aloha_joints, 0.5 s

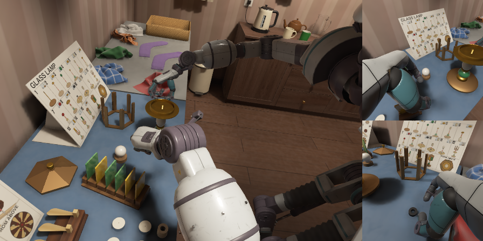R joints 50 74 -35 95 104 -37 -7, 684 -451 786, -3 43 -90, 98 21 7, 18, tips 24 31 133, 26 85 135, 9 54 93. L joints 72 45 -45 121 58 -68 47, 659 46 923, -14 -40 -90, -94 33 -1, 27, tips 22 -25 153, 22 -91 155, 9 -55 92. Torso joints 408. Base. Camera 618 588 1481, -4 -79 -61, -99 -6 14
[1.265, 0.777, -0.784, 2.108, 1.016, -1.190, 0.827, 0.23, 0.022, -0.025, 0.153, 0.022, -0.091, 0.155, 0.009, -0.055, 0.092, 0.865, 1.286, -0.614, 1.661, 1.811, -0.654, -0.129, 0.15, 0.024, 0.031, 0.133, 0.026, 0.085, 0.135, 0.009, 0.054, 0.093, 0.408, 0.000, 0.000, 0.000]

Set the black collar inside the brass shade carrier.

[1.265, 0.777, -0.784, 2.108, 1.016, -1.190, 0.827, 0.23, 0.022, -0.026, 0.153, 0.022, -0.091, 0.154, 0.009, -0.055, 0.092, 0.852, 1.262, -0.639, 1.686, 1.747, -0.613, -0.081, 0.15, 0.024, 0.031, 0.133, 0.026, 0.086, 0.135, 0.009, 0.053, 0.093, 0.408, 0.000, 0.000, 0.000]
